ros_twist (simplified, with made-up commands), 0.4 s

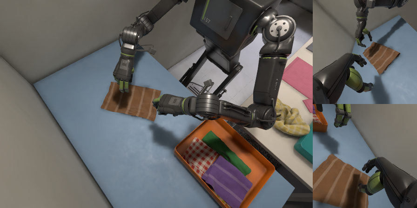R 521 -99 143, 4 2 -100, 84 54 5, 44, tips 15 18 124, 24 76 125, 6 77 125, -10 40 66, -21 39 59. L 484 127 189, 4 -10 -99, -38 92 -11, 63, tips 15 -8 124, 23 -86 125, 7 -86 125, -10 -40 66, -21 -39 60. Base. Camera 745 315 830, -34 -32 -88, -76 65 5

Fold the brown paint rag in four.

right_twist: {linear: {x: 0.000, y: 0.160, z: -0.064}, angular: {x: -0.04, y: 0.05, z: 0.14}}
right_gripper: {position: 0.044}
right_thumb: {thumb_x: 0.000, thumb_y: 0.000, thumb_z: 0.000}
right_index: {index_x: 0.000, index_y: 0.000, index_z: 0.000}
right_middle: {middle_x: 0.000, middle_y: 0.000, middle_z: 0.000}
right_ring: {ring_x: 0.000, ring_y: 0.000, ring_z: 0.000}
right_little: {little_x: 0.000, little_y: 0.000, little_z: 0.000}
left_twist: {linear: {x: 0.002, y: 0.078, z: 0.013}, angular: {x: -0.03, y: -0.02, z: -0.05}}
left_gripper: {position: 0.063}
left_thumb: {thumb_x: 0.000, thumb_y: 0.000, thumb_z: 0.000}
left_index: {index_x: 0.000, index_y: 0.000, index_z: 0.000}
left_middle: {middle_x: 0.000, middle_y: 0.000, middle_z: 0.000}
left_ring: {ring_x: 0.000, ring_y: 0.000, ring_z: 0.000}
left_little: {little_x: 0.000, little_y: 0.000, little_z: 0.000}
cmd_vel: {linear: {x: 0.000, y: 0.000}, angular: {z: 0.000}}
